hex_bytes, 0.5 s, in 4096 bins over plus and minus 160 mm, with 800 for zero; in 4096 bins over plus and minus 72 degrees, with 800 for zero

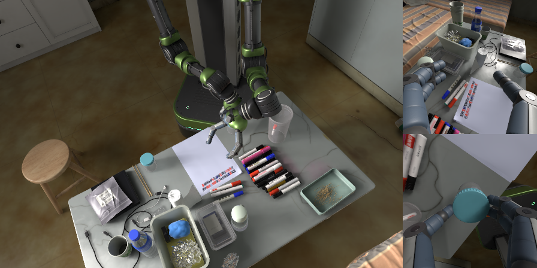R 21 1071 790, -4 100 2, -90 -5 44, 52, tips 0 -33 145, 12 36 146, -12 35 146. L -39 904 546, -57 53 -63, -74 0 67, 82, tips 0 50 146, 12 -49 147, -12 -49 146. Camera 1176, -10 82 56, 99 12 0

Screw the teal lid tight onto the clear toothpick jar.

8007EF8F07FD7F2807B578008008008008008008008008007FE7FE7FC80080080058C800800800800800800800800800
